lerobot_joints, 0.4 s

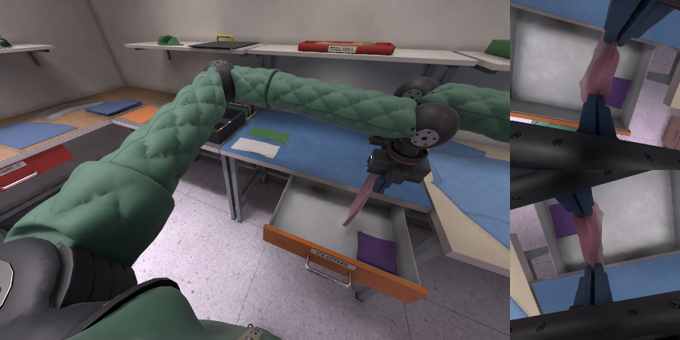R joints 98 45 -91 112 104 -97 -111, 683 -161 912, -15 -2 -99, 2 100 -3, 3. L joints 100 16 -92 115 89 -87 99, 593 -156 898, 16 -3 -99, -1 -100 3, 2. Torso joints 493. Base. Camera 139 30 1261, 69 31 -65, 41 -91 -1
{"right_j1.pos": 98.2, "right_j2.pos": 44.7, "right_j3.pos": -91.1, "right_j4.pos": 111.7, "right_j5.pos": 104.2, "right_j6.pos": -96.9, "right_j7.pos": -111.0, "right_grip.pos": 3, "left_j1.pos": 99.6, "left_j2.pos": 15.6, "left_j3.pos": -91.6, "left_j4.pos": 115.2, "left_j5.pos": 88.9, "left_j6.pos": -86.6, "left_j7.pos": 99.1, "left_grip.pos": 2, "t1.pos": 493.5, "forward.pos": 0.0, "left.pos": 0.0, "turn_left.pos": 0.0}

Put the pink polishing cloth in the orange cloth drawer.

{"right_j1.pos": 98.5, "right_j2.pos": 40.3, "right_j3.pos": -95.9, "right_j4.pos": 110.5, "right_j5.pos": 100.6, "right_j6.pos": -100.5, "right_j7.pos": -107.8, "right_grip.pos": 4, "left_j1.pos": 94.4, "left_j2.pos": 20.3, "left_j3.pos": -91.5, "left_j4.pos": 118.6, "left_j5.pos": 82.7, "left_j6.pos": -78.6, "left_j7.pos": 99.5, "left_grip.pos": 0, "t1.pos": 493.2, "forward.pos": 0.0, "left.pos": -0.1, "turn_left.pos": 0.0}
